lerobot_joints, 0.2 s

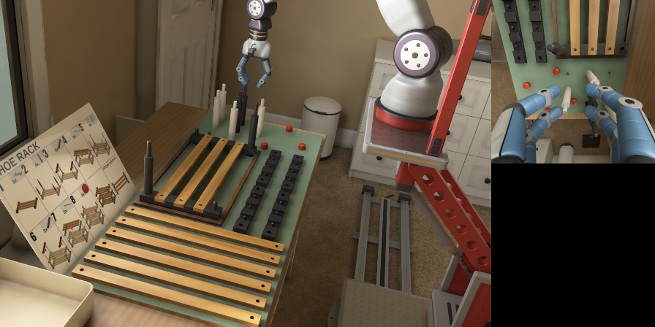R joints 22 40 109 -1 32 -21, 661 -199 254, -1 -1 -100, 100 0 -1, 33, tips 18 -25 147, 18 24 147, -18 24 146, -18 -24 146. Torso joints 573. Base. Camera 327 1425 855, 17 -86 -49, -96 -25 11
{"j1.pos": 21.8, "j2.pos": 39.7, "j3.pos": 108.8, "j4.pos": -1.3, "j5.pos": 32.1, "j6.pos": -20.9, "grip.pos": 26, "thumb_x.pos": 18.4, "thumb_y.pos": -24.8, "thumb_z.pos": 146.6, "index_x.pos": 18.4, "index_y.pos": 24.4, "index_z.pos": 146.7, "middle_x.pos": -18.4, "middle_y.pos": 23.7, "middle_z.pos": 146.1, "ring_x.pos": -18.4, "ring_y.pos": -24.1, "ring_z.pos": 146.3, "t1.pos": 573.0, "forward.pos": 0.0, "left.pos": 0.0, "turn_left.pos": 0.0}

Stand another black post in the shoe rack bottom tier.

{"j1.pos": 25.2, "j2.pos": 43.6, "j3.pos": 101.6, "j4.pos": -0.3, "j5.pos": 35.0, "j6.pos": -25.0, "grip.pos": 26, "thumb_x.pos": 18.4, "thumb_y.pos": -25.1, "thumb_z.pos": 146.5, "index_x.pos": 18.4, "index_y.pos": 24.1, "index_z.pos": 146.7, "middle_x.pos": -18.4, "middle_y.pos": 23.3, "middle_z.pos": 146.2, "ring_x.pos": -18.4, "ring_y.pos": -23.6, "ring_z.pos": 146.5, "t1.pos": 573.0, "forward.pos": 0.0, "left.pos": 0.0, "turn_left.pos": 0.0}
